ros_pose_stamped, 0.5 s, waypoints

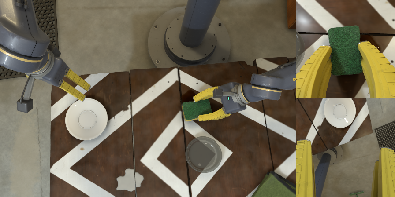R 721 -207 1027, 0 0 -100, 4 -100 0, 110. L 560 172 771, 41 -56 -72, -80 -60 0, 48. Camera 808 87 1722, -21 -10 -97, -43 90 0
right_pose: {position: {x: 0.7207, y: -0.2074, z: 1.0269}, orientation: {x: -1.000, y: -0.020, z: 0.000, w: 0.000}}
right_gripper: {position: 0.1101}
left_pose: {position: {x: 0.5599, y: 0.1720, z: 0.7706}, orientation: {x: 0.829, y: -0.416, z: 0.334, w: 0.168}}
left_gripper: {position: 0.0479}

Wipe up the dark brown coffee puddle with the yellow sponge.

right_pose: {position: {x: 0.7206, y: -0.2075, z: 1.0269}, orientation: {x: -1.000, y: -0.020, z: 0.000, w: 0.000}}
left_pose: {position: {x: 0.5108, y: 0.1348, z: 0.7580}, orientation: {x: 0.830, y: -0.415, z: 0.334, w: 0.167}}
left_gripper: {position: 0.0457}
